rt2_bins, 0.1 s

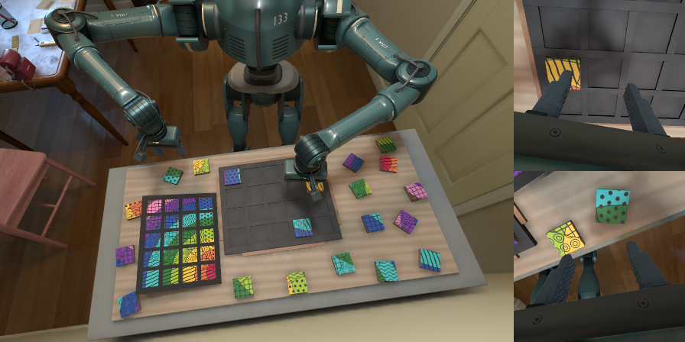R 417 -272 136, 0 -1 -100, 0 -100 1, 63. L 499 141 108, 1 1 -100, -1 -100 -1, 63. Base. Camera 777 49 820, -41 -6 -91, -5 100 -4

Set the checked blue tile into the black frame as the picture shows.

0 128 128 128 128 128 128 108 128 128 128 128 128 128 108 128 133 120
